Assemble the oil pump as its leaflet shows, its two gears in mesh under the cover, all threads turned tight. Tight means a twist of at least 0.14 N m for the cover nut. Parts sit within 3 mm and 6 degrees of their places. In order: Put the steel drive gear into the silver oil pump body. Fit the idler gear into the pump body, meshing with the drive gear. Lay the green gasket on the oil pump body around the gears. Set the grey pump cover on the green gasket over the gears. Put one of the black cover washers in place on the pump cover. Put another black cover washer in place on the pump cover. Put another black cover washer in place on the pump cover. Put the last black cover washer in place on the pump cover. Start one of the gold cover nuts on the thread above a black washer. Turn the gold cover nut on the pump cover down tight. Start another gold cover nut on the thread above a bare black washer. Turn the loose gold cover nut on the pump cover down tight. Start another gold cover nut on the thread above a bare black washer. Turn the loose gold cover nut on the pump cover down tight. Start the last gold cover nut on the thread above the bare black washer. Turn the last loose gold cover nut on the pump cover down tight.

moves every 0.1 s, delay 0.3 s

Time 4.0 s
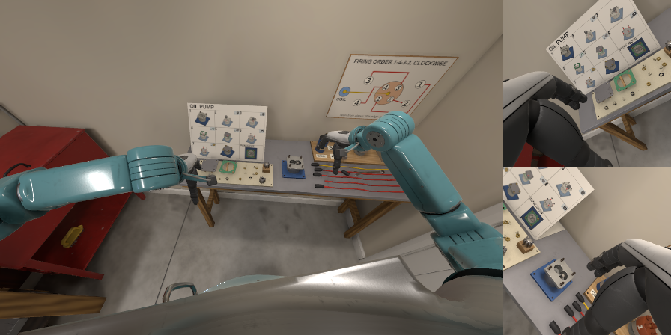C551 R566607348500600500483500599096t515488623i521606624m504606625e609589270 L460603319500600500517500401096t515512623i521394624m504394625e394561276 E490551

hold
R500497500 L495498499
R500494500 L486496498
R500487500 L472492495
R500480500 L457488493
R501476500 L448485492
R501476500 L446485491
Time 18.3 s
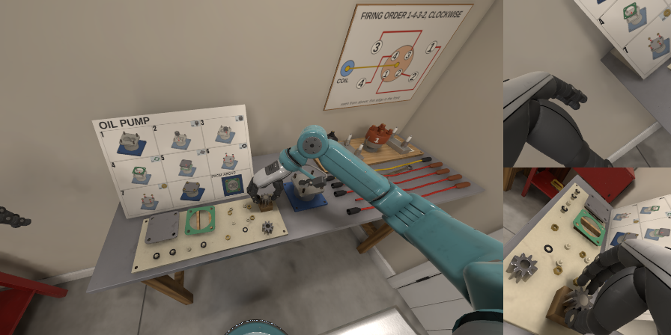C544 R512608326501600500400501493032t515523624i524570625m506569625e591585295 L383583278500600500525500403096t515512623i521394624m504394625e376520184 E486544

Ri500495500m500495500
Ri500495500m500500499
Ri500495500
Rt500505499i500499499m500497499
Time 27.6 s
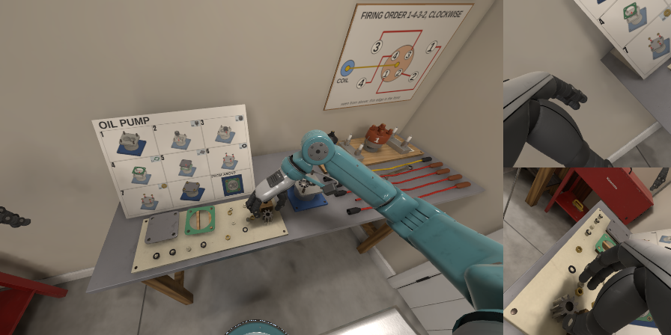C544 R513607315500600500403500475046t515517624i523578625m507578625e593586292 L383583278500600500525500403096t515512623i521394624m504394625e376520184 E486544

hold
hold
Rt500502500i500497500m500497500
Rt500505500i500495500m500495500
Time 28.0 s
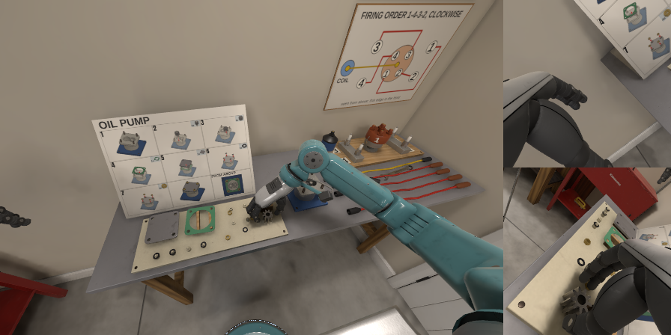C544 R513614315500600500403500475046t515517624i523578625m507578625e593588291 L383583278500600500525500403096t515512623i521394624m504394625e376520184 E486544

Ri500495500m500495500
Rt500504500i500495500m500495500
Rt500504500i500495500m500495500
Rt500504500i500495500m500495500
Rt500504500i500495500m500495500
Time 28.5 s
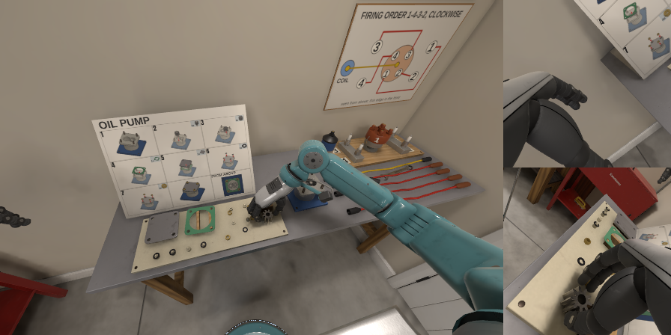C544 R513614315500600500403500475036t515521624i523572625m507572625e593588291 L383583278500600500525500403096t515512623i521394624m504394625e376520184 E486544

Rt500504500i500495500m500495500
Rt500505500i500495500m500495500
Rt499500500i500499500m500498500
Rt500505499i500498499m500498499
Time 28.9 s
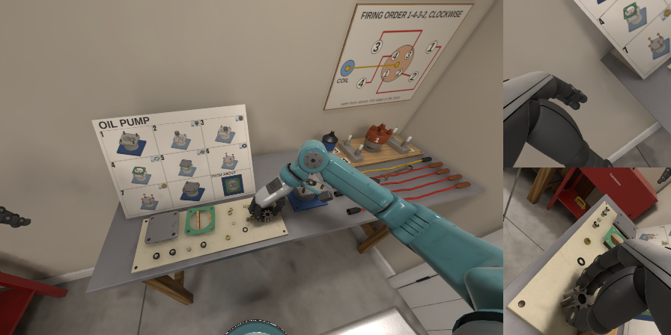C544 R513614315500600500403500475026t516525625i523566626m507566625e593588291 L383583278500600500525500403096t515512623i521394624m504394625e376520184 E486544

R500501500t501511497i500496498m500497498
Rt501515496i499494498m499495498
hold
Ri499493499m499494498
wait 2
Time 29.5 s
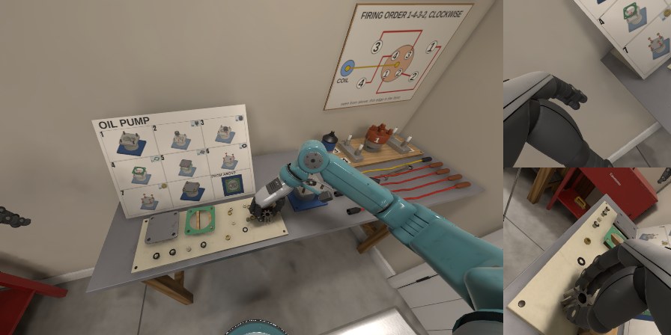C544 R513614315500600500403500475022t515527624i523565625m506565625e593588290 L383583278500600500525500403096t515512623i521394624m504394625e376520184 E486544

hold
R500488500
R502476501
R510470507500502500500
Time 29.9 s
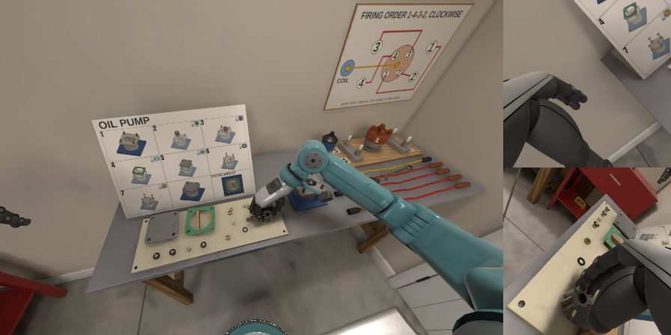C544 R513614315500600500403500475022t515527624i523564626m506565625e593588291 L383583278500600500525500403096t515512623i521394624m504394625e376520184 E486544

R521471514500505500500
R532469522500508500500
R540468528500509500500
R545474532500510500500
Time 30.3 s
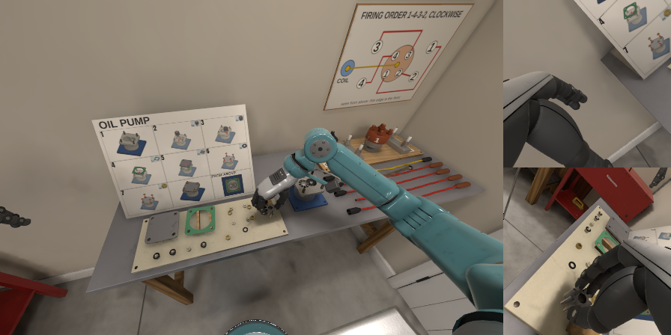C544 R516605317500600500403500477022t515527624i523564626m506565625e594585293 L383583278500600500525500403096t515512623i521394624m504394625e376520184 E486544

R549484534500510500500
R550493535500510500500
R547500533500509500500
R533511523500507499500
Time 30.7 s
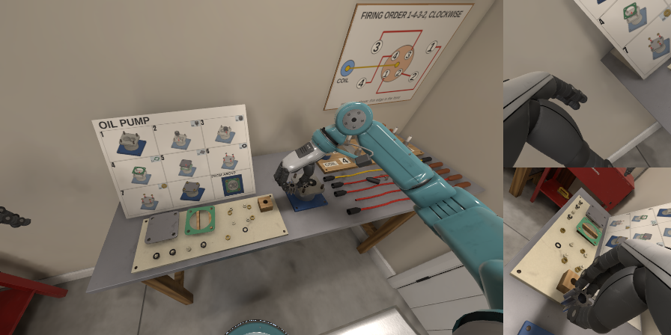C544 R533593329500600500400500490022t515527624i523564626m506565625e602577293 L383583278500600500525500403096t515512623i521394624m504394625e376520184 E486544

R518519512500506499500
R506515504
R502506501
hold
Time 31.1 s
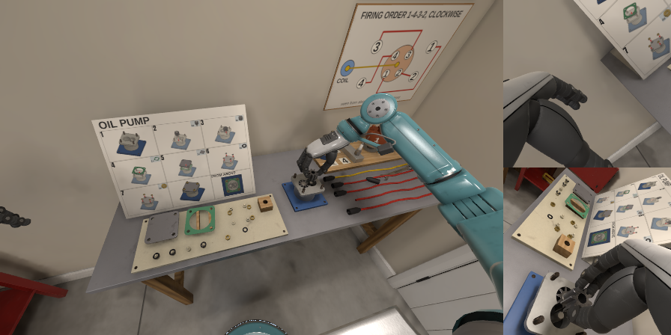C544 R549595340500600499400500502022t515527624i523564626m506565625e609572289 L383583278500600500525500403096t515512623i521394624m504394625e376520184 E486544

hold
R500502500
R500503500
R500504500
R501504499
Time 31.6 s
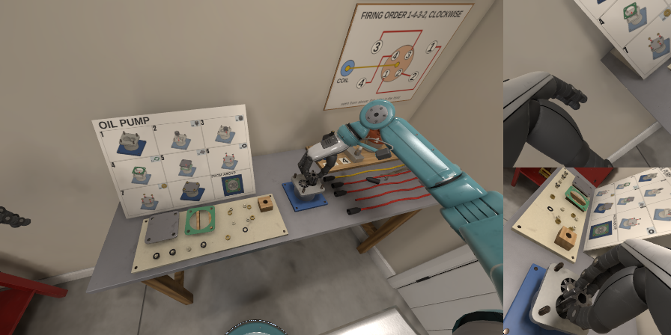C544 R550598341500600500400500504022t515527624i523564626m506565625e610573288 L383583278500600500525500403096t515512623i521394624m504394625e376520184 E486544

hold
hold
hold
R500500501
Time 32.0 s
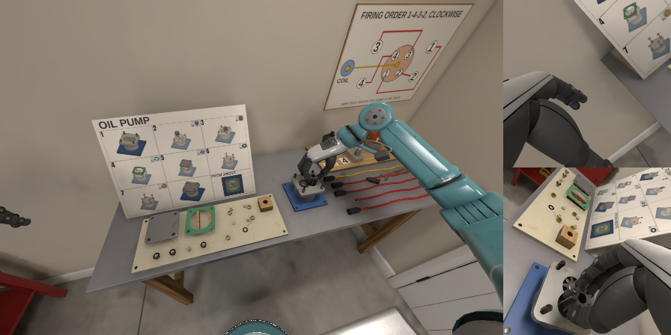C544 R550599341500600500400500504022t515527624i523564626m506565625e610574287 L383583278500600500525500403096t515512623i521394624m504394625e376520184 E486544

R500501501
R500503500
R500505500
R500507500
R500509500
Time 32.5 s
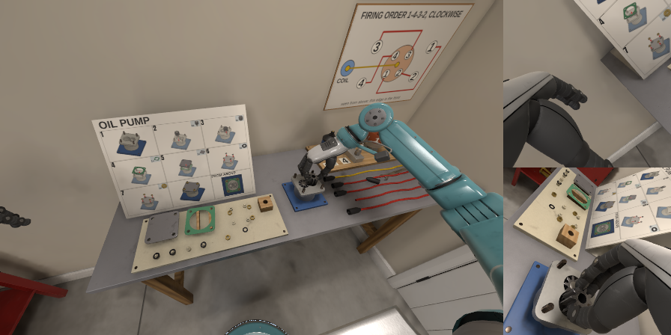C544 R550600341500600500400500504022t515527624i523564626m506565625e611574287 L383583278500600500525500403096t515512623i521394624m504394625e376520184 E486544

hold
R500502500
R500500500
hold
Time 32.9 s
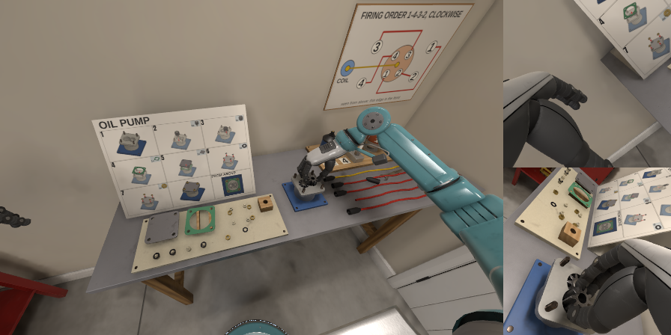C544 R550603341500600500400500504022t515527624i523564626m506565625e611575287 L383583278500600500525500403096t515512623i521394624m504394625e376520184 E486544

hold
R500500500t501506499i500496499m500497499
Rt500499500i500499500m500499500
Ri500501500m500501500
Rt500499500i500502500m500502500
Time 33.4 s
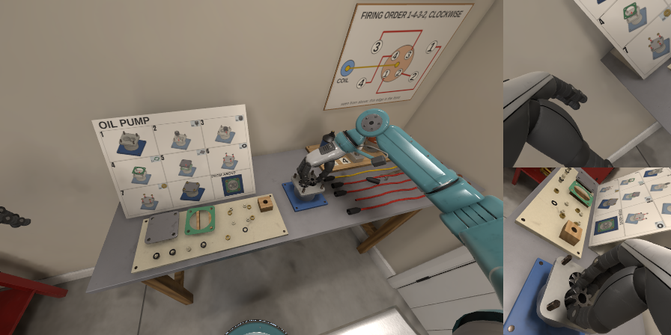C544 R550603341500600500400500504022t515527624i524564626m506565625e611575286 L383583278500600500525500403096t515512623i521394624m504394625e376520184 E486544

Rt500499500i500503500m500503500
Rt500498500i500503500m500503500
Rt500497500i500506500m500505500
Ri500504500
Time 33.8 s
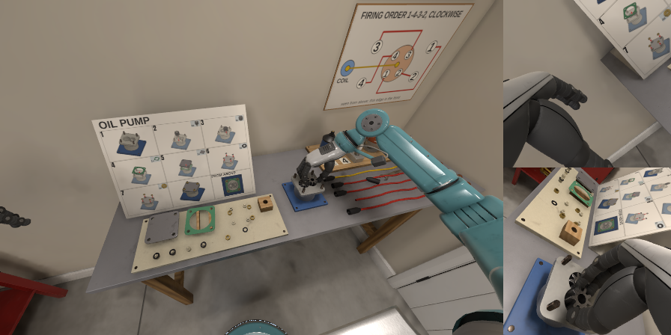C544 R550603341500600500400500504026t515525624i524567626m506567625e610575286 L383583278500600500525500403096t515512623i521394624m504394625e376520184 E486544

Rm500502500
hold
hold
R500492500
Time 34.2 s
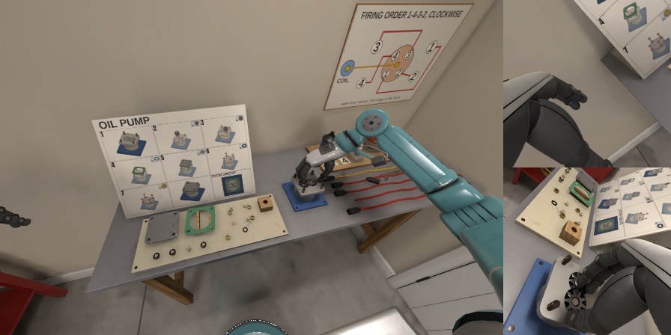C544 R550603341500600500400500504034t515522624i524571626m506571625e610575286 L383583278500600500525500403096t515512623i521394624m504394625e376520184 E486544

R500484500
R500481500
R500484500501500500500
R500491500
R500496500
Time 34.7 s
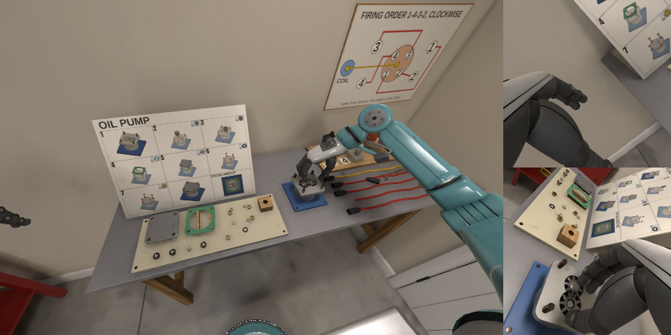C544 R550599341500600500400500504034t515522624i524571626m506571625e611574287 L383583278500600500525500403096t515512623i521394624m504394625e376520184 E486544

hold
hold
hold
Rt500499500i500502500
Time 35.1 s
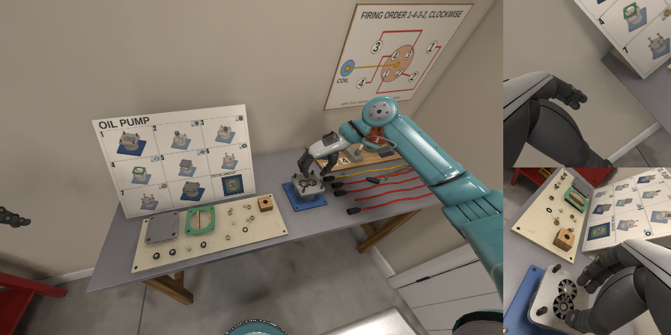C544 R550596341500600501400500504034t515522624i524571626m506571625e611573288 L383583278500600500525500403096t515512623i521394624m504394625e376520184 E486544

Rt500492501i499510501m499491494
Rt500480501i496522501m499476477
Rt500472500i495528499m500475462
Rt500474498i494523497m501485463
Ri495512496m501495477
Rm501498490
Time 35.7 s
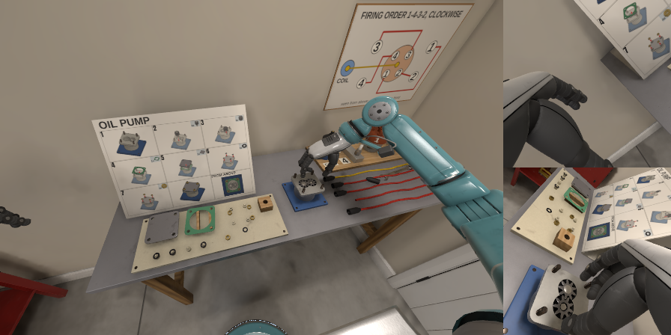C544 R550596341500600501400500504046t515509626i521588627m505553610e611573288 L383583278500600500525500403096t515512623i521394624m504394625e376520184 E486544

Rm500499494
Rm500500495
Rt500508501i499489502
R500499500t500514501i499483499
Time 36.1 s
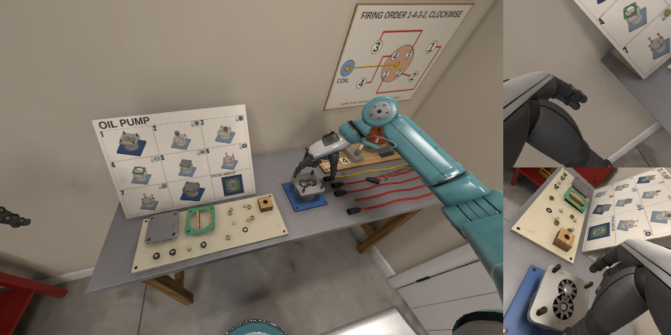C544 R550596341500600501400500504070t515489623i516605623m506543579e611573288 L383583278500600500525500403096t515512623i521394624m504394625e376520184 E486544

R497498499500502501500t500514499i500483494
R489498495500505501500t500511494i500486487
R480499491500508500500t500511487i501488485
R470500487500512500500t501511485i502489490
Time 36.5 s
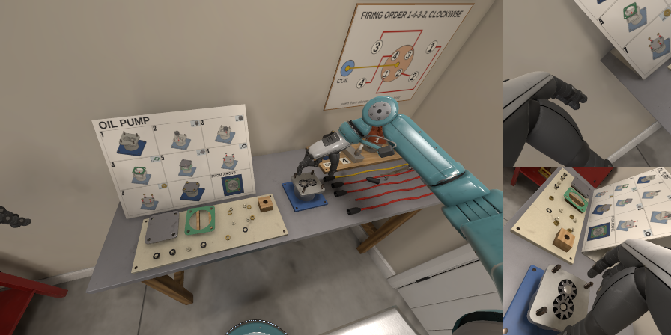C544 R550595341500600501400500504053t515499624i515591624m506543574e611573288 L383583278500600500525500403096t515512623i521394624m504394625e376520184 E486544

R463500484500515500500t501510488i502490496
R458500481500518500500t501512493i501490499
R455501480500519500500t501510498i501495500
R454503480500519501500t501511499i500495500e474518509
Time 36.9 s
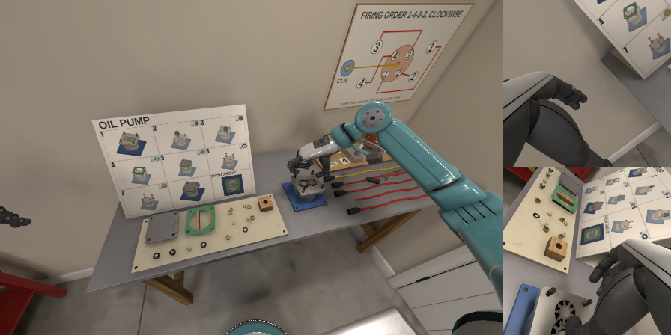C544 R541595337500600501402500518030t516514610i516574608m506543574e610574288 L383583278500600500525500403096t515512623i521394624m504394625e376520184 E486544

R454504480500520501500i501496500e467521511
R453505479500520501500t500501500i500499499
R453506480500520501500t500496500i501496499m500500499
R454507480500520500500t500498500i500499500m500501500
